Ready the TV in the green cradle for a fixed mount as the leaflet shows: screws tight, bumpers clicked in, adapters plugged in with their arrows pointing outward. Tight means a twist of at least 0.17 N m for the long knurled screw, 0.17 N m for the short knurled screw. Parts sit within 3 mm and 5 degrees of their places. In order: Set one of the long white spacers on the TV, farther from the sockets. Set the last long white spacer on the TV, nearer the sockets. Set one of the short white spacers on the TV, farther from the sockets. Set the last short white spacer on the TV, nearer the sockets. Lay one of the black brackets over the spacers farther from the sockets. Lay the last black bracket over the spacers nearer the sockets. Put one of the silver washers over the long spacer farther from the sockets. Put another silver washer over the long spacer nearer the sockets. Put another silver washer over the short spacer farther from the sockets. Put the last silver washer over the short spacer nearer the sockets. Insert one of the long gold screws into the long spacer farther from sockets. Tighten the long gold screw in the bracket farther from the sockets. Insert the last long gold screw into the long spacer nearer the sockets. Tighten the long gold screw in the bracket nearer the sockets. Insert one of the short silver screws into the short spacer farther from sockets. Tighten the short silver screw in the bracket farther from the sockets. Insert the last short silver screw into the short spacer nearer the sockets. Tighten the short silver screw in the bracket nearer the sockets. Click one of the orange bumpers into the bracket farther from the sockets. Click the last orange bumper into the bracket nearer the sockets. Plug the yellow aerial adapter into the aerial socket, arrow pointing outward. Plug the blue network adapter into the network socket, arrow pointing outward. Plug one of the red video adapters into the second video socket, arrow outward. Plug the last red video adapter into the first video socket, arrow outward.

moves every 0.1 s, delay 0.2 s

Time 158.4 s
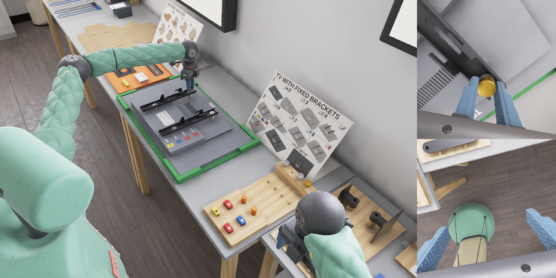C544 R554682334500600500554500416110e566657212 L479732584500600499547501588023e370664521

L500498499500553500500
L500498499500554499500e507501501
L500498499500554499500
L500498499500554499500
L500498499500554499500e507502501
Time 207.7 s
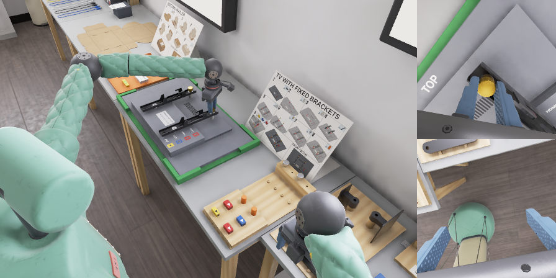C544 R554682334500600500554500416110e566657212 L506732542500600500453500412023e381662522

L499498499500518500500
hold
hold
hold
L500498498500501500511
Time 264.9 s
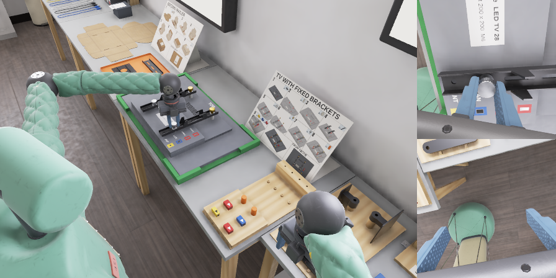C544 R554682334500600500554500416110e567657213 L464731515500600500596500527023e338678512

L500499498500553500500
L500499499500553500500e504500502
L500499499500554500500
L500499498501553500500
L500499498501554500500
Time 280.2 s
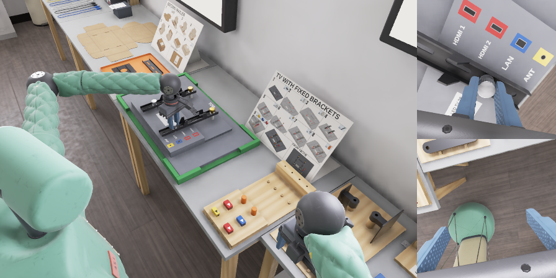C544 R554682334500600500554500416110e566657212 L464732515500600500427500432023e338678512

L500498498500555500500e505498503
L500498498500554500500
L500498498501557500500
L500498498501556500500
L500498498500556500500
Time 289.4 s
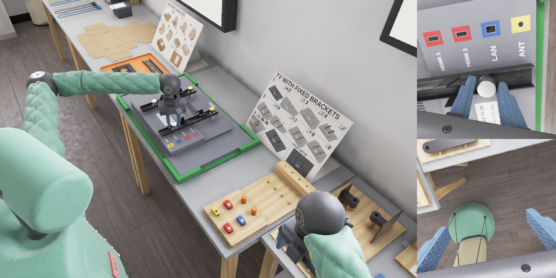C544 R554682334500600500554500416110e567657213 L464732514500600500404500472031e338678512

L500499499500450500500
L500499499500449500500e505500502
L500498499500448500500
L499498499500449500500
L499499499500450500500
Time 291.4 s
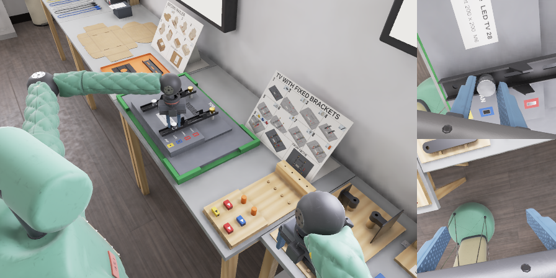C544 R554682334500600500554500416110e567657212 L464732514500600500599500510024e338679513

hold
L500498499501519499500
L500498499501537499500
L500498499500542500500
L500498499500543500500e503500502
L500498499500544500500
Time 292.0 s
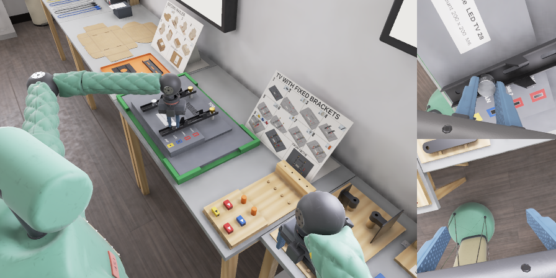C544 R554682334500600500554500416110e567657212 L464732514500600500599500483023e338679512

L500498499500544500500
L500498499500544500500
L500498499500543499500
L500498499500538499500
L500498499500533500500
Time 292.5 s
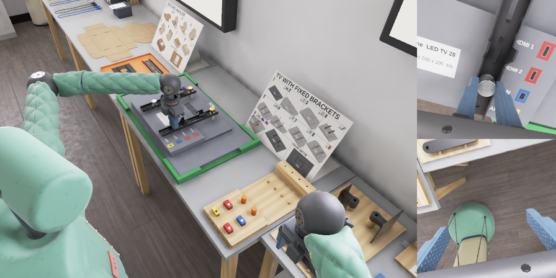C544 R554682334500600500554500416110e567657213 L464732514500600500554500416023e338679513

L500498498500532500500
L500498498500531500500e504500502
L500498498500531500500
L500498498500532500500
L500498498500532500500
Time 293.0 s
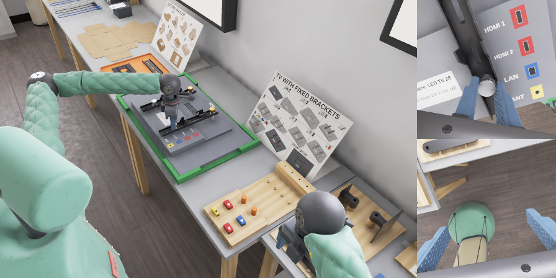C544 R554682334500600500554500416110e567657212 L464732515500600500493500400023e338678512

L500498499500492500500
hold
hold
hold
hold
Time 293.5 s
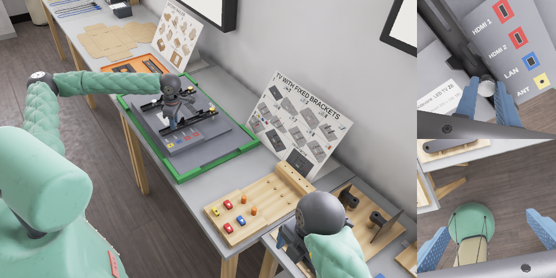C544 R554682334500600500554500416110e566657212 L464732515500600500476500403023e338679512

L499498499500513500500
L499498499500524500500
L499498499500518500500
hold
hold
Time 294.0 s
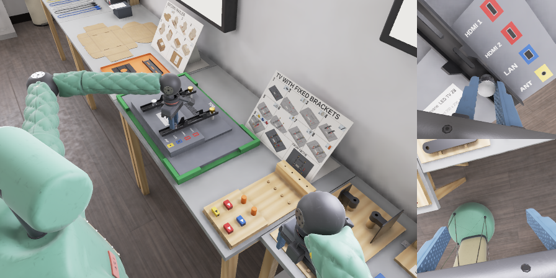C544 R554682334500600500554500416110e567657212 L464732515500600500457500410023e338679512

L500498498500501500511
hold
hold
hold
L499496499
L500486499
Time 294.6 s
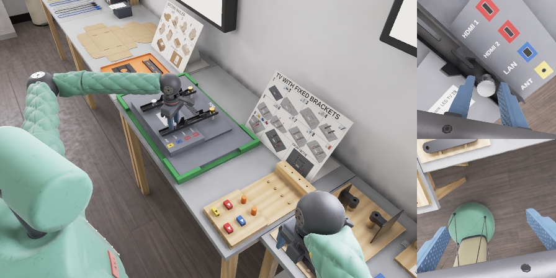C544 R554682334500600500554500416110e567657212 L464732515500600500455500411034e338679512

L502476496
L512476483
L523482469e532506511
L532490460e540508514
L535495457
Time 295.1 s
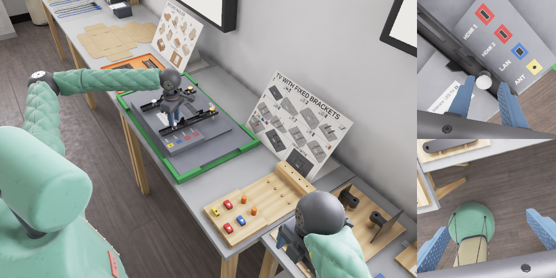C544 R554682334500600500554500416110e566657212 L467723510500600500455500411034e344679515

L534498456
L534498455500501500496
L534499455
L534499455
L534499456
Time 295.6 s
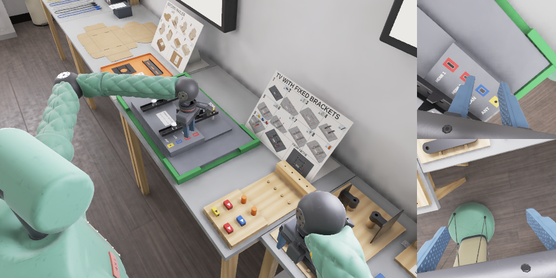C544 R554682334500600500554500416110e567657213 L486722487500600500454500411030e368685520

L534499456
L534499456
L533499458e556507497
L534498457
L534498456
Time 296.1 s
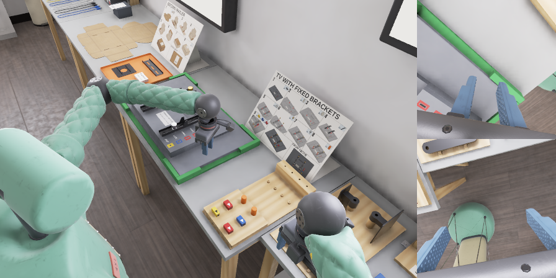C544 R554682334500600500554500416110e567657213 L503722465499600500454500411030e392690521

L533500456
L533499458e556503487
L533501457e556489486
L531505460e549491486
L525517466e540505485
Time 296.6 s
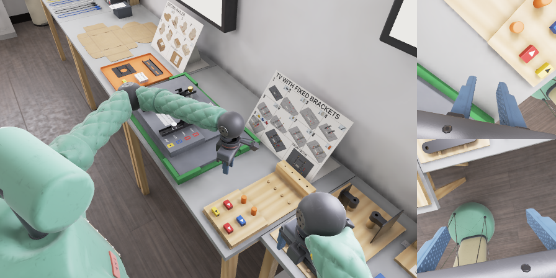C544 R554682334500600500554500416110e566657212 L524722439499600500454500411030e429690514

L519529474e529516486
L510530487
L503523496
L499512500
hold
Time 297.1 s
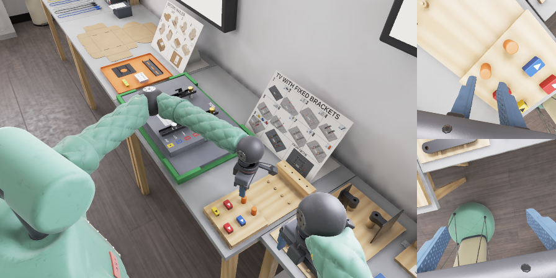C544 R554682334500600500554500416110e567657213 L534733425499600501454500411030e442694509

hold
hold
hold
hold
hold
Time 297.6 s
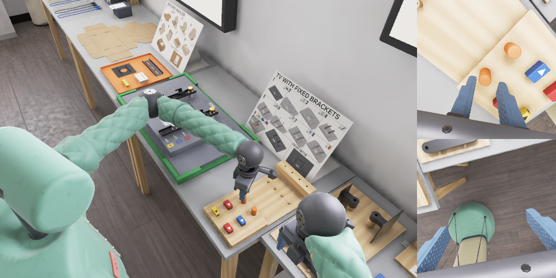C544 R554682334500600500554500416110e566657212 L535736425500600500454500411030e442696508

L498499502
hold
hold
L498500501
L499506501
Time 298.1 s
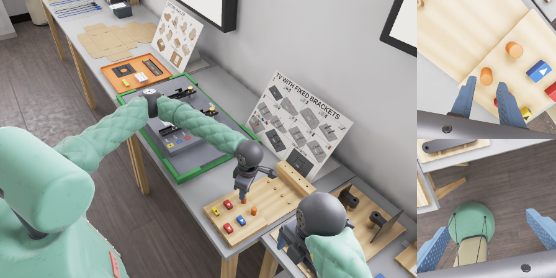C544 R554682334500600500554500416110e567657212 L534737426500600500454500411030e441696509

L499513500
L499515500
L499513500
L499508500
hold
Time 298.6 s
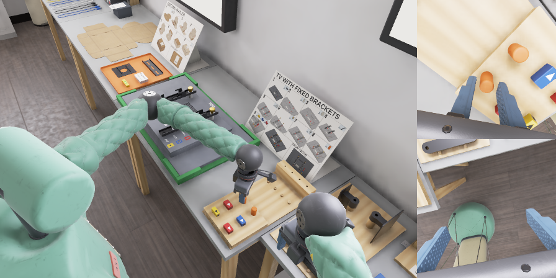C544 R554682334500600500554500416110e566657212 L534743426500600500454500411030e440699508

hold
L498498500500500500479
hold
hold
hold
hold
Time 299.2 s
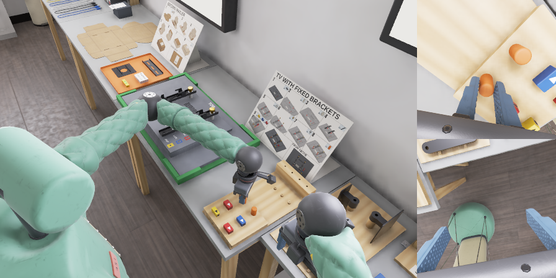C544 R554682334500600500554500416110e566657212 L534744426500600500454500411019e440699508

hold
L499487500
L499473501
L498459502
L494452504e503476503
L486455514
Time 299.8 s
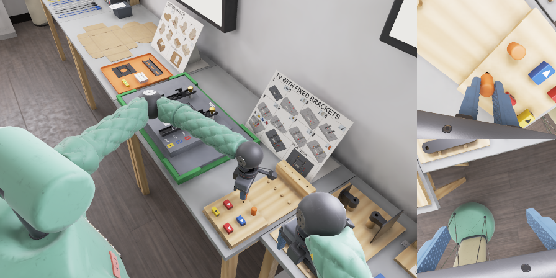C544 R554682334500600500554500416110e566657212 L534734426500600500454500411018e441695509

L477463525
L469477534
L465490539
L463497540
L462499541500500500500e446496512
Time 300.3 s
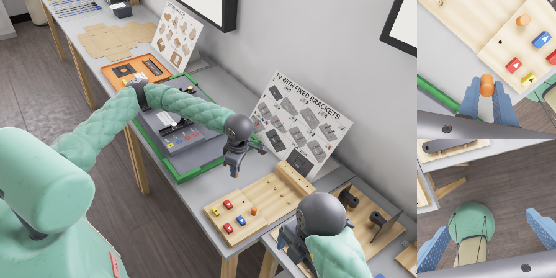C544 R554682334500600500554500416110e567657213 L524718438500600500454500411018e430686514

L463499541
L464499540
L463499541
L463499541
L463499541
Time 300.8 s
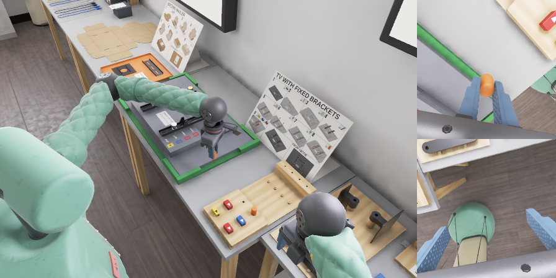C544 R554682334500600500554500416110e566657212 L505718460500600500454500411018e399684521

L464499539e451493497
L464499540e452490495
L464499540
L464499539
L464498540
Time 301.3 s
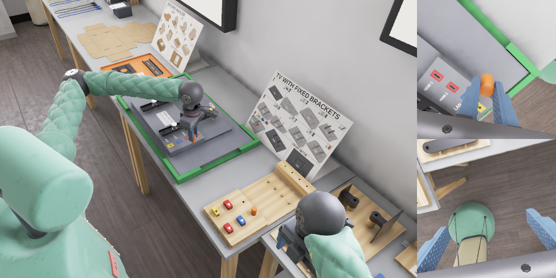C544 R554682334500600500554500416110e566657212 L485718483500600500454500411018e368680520

L464498539
L464498539
L464499540
L464499539
L464498539
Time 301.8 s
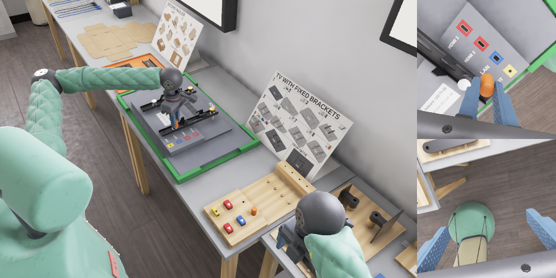C544 R554682334500600500554500416110e567657212 L464718508500600500454500411018e338675513

L464498539
L463498540
L464498539
L464498539
L464499540
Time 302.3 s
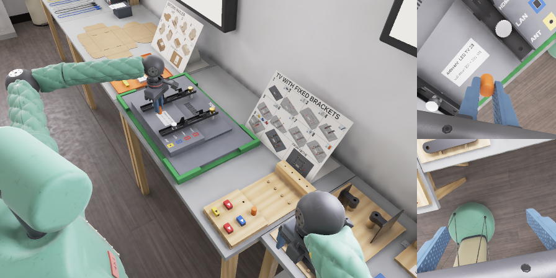C544 R554682334500600500554500416110e567657212 L444718530500600500454500411018e321671504

L465499538
L469499534
L478504523
L488509512
L496507504
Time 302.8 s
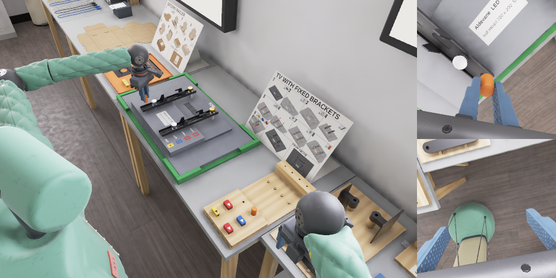C544 R554682334500600500554500416110e566657212 L427719549500600500454500411018e312667499

L499501500
hold
hold
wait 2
L500498498
L501498496
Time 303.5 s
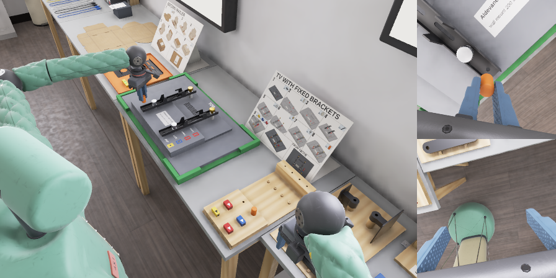C544 R554682334500600500554500416110e567657212 L426722551500600500454500411018e311667498

hold
hold
hold
L500507499e504506504
L499516499
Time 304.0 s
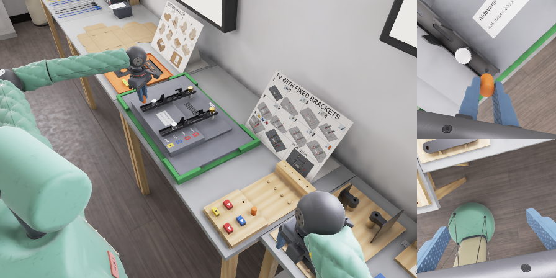C544 R554682334500600500554500416110e566657212 L427722550500600500454500411018e311667498

L500516499
L499514498
L500510498
L500506499
L500502499
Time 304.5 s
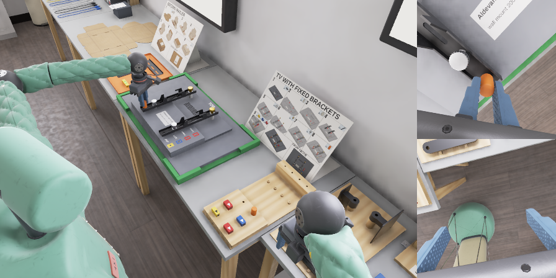C544 R554682334500600500554500416110e567657212 L427730550500600500454500411018e311668499

hold
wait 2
L499501499
L499505499
L500508499
L500511499
